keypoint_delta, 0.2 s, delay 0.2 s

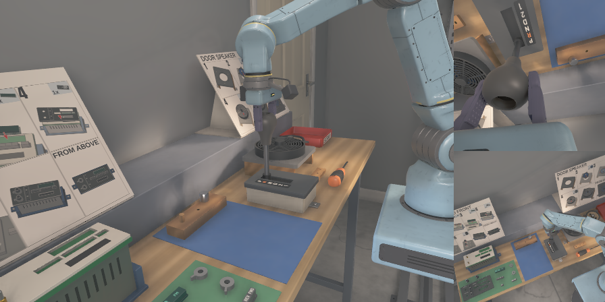R 67 181 724, 0 100 0, -60 0 -80, 54. Base. Camera 379, -2 31 95, 100 7 0

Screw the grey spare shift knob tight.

R489500522521500442478500557 B500500500
